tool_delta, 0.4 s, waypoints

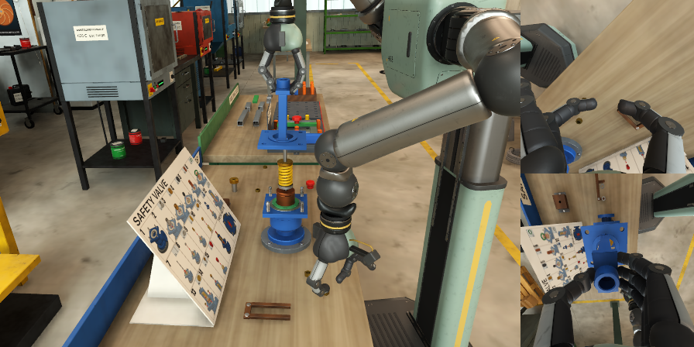R 50 203 991, 0 100 1, 100 0 -9, 27, tips 0 -24 144, 23 21 147, 0 21 146, -23 21 147. L 131 560 667, 0 100 1, -77 1 -64, 27, tips 0 24 129, 23 -103 129, 0 -21 131, -23 -102 130. Base. Camera 1434, -2 40 91, 100 4 0

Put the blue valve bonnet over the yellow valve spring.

R500501527500500500485t500539478i500476490m500477491r500476490 L501500500500500500501t500500500i500500500m500501500r500499499 B500500500
